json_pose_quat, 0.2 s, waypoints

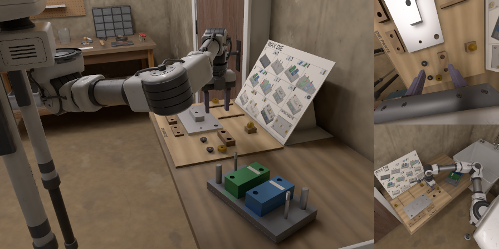R 694 -5 123, 1 0 -100, 99 -14 1, 56. Base. Camera 305 -868 519, 28 86 -43, 94 -33 -5
{"arm": {"position": [0.694, -0.005, 0.123], "rotation": [0.003, 0.755, 0.655, 0.002], "gripper": 0.056}, "base": [0.000, 0.000, 0.000]}

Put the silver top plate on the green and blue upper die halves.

{"arm": {"position": [0.689, 0.052, 0.122], "rotation": [0.003, 0.750, 0.662, 0.002]}}
